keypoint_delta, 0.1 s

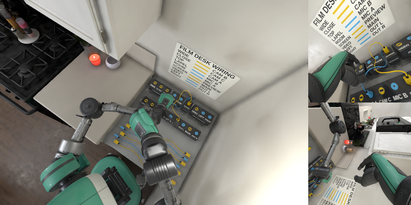R 27 519 154, 38 67 64, -85 -1 52, 10, tips 15 29 125, 15 65 125, 6 44 74, -10 40 66, -21 39 60. L 164 883 345, 15 94 30, -46 34 -82, 21, tips 15 -22 124, 15 -72 125, 7 -44 74, -10 -41 66, -22 -39 59. Base. Camera 1028, 8 93 36, 100 -8 0

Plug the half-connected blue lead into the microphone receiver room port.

R500500500496500503504500498t500500500i499500500m500500499r500500500l500500500 L501517506500502495502499503t500500500i500500500m500500499r500500500l501500499 B500500500
